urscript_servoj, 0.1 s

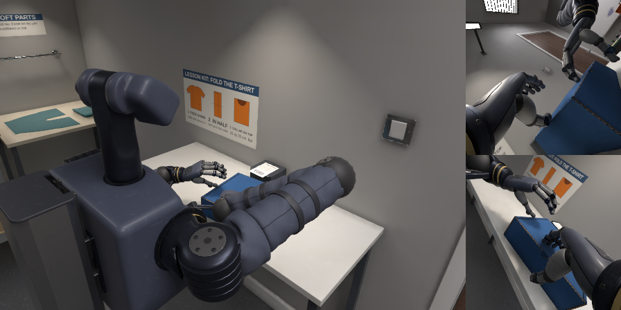R joints 101 13 -124 127 10 -66 114, 435 74 896, 32 23 -92, 75 53 40, 78, tips 15 0 124, 21 92 126, 4 93 126, -13 94 122, -27 94 107. L joints 3 49 -12 105 -31 39 64, 511 192 938, 64 -65 -42, -1 54 -84, 61, tips 9 -13 121, 21 -89 125, 4 -89 125, -13 -89 122, -27 -90 109. Torso joints 646. Base. Camera -213 -516 1549, 67 59 -44, 67 -75 1
servoj([1.7692, 0.2319, -2.1696, 2.2219, 0.1807, -1.1487, 1.9892]) # right
rq_move(47) # right
set_thumb([0.015, 0.000, 0.124]) # right
set_index([0.021, 0.092, 0.126]) # right
set_middle([0.004, 0.093, 0.126]) # right
set_ring([-0.013, 0.094, 0.122]) # right
set_little([-0.027, 0.094, 0.107]) # right
servoj([0.0529, 0.8523, -0.2104, 1.8338, -0.5368, 0.6879, 1.1210]) # left
rq_move(94) # left
set_thumb([0.009, -0.013, 0.121]) # left
set_index([0.021, -0.089, 0.125]) # left
set_middle([0.004, -0.089, 0.125]) # left
set_ring([-0.013, -0.089, 0.122]) # left
set_little([-0.027, -0.090, 0.109]) # left
set_torso([0.646])
set_base([0.000, 0.000, 0.0000])

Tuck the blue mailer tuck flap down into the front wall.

servoj([1.7598, 0.2311, -2.1737, 2.2094, 0.1768, -1.1406, 1.9877]) # right
rq_move(48) # right
set_index([0.021, 0.094, 0.126]) # right
set_middle([0.004, 0.092, 0.126]) # right
set_little([-0.028, 0.095, 0.106]) # right
servoj([0.0536, 0.8380, -0.2191, 1.8140, -0.5369, 0.6972, 1.1175]) # left
rq_move(42) # left
set_thumb([0.017, 0.007, 0.121]) # left
set_index([0.021, -0.088, 0.125]) # left
set_middle([0.004, -0.088, 0.125]) # left
set_little([-0.028, -0.091, 0.108]) # left
set_base([0.000, 0.000, 0.0002])
